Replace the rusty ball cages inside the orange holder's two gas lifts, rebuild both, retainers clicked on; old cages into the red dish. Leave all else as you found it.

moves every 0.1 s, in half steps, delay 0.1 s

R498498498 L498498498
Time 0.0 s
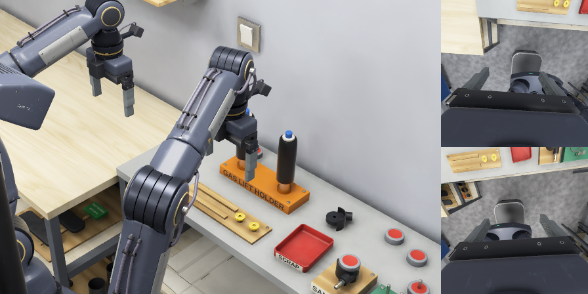C535 R511713544500600500571500430110e481679476 L444708595500600500571500430110e382680559

R498494498 L498494498
R500484498e500486500 L498484498e500486500
R500470498e500468500 L500470498e500468500
R498458498e500458500 L500456498e500458500
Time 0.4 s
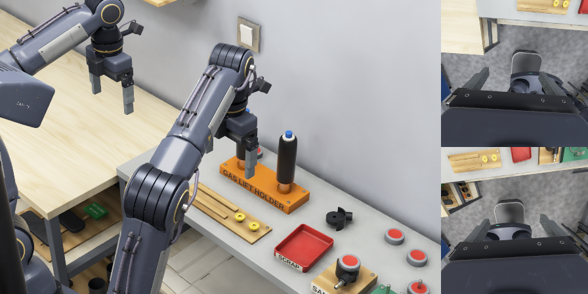C535 R511710544500600500571500430110e481678477 L444706595500600500571500430110e382679559

R498448498e500458504 L498448498e504458502
R500448498e500458504 L498448498e504458502
R500454498e500458502 L500454498e504458500
R498458498e500458500 L500458498e502458500
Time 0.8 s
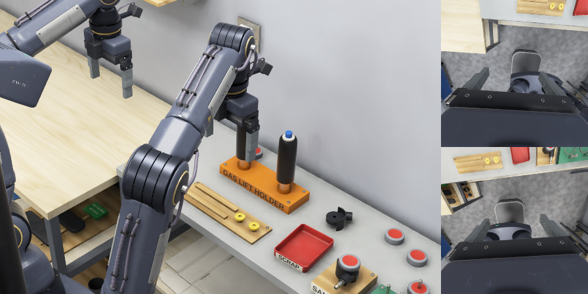C535 R511699544500600500571500430110e481669477 L444695595500600500571500430110e383670560

R498456498e500458500 L498456498e500458500
R498456498e500458500 L498456498e500458500
R500460498e500460500 L498458498e500460500
R500460498e500460500 L498460496e500460500
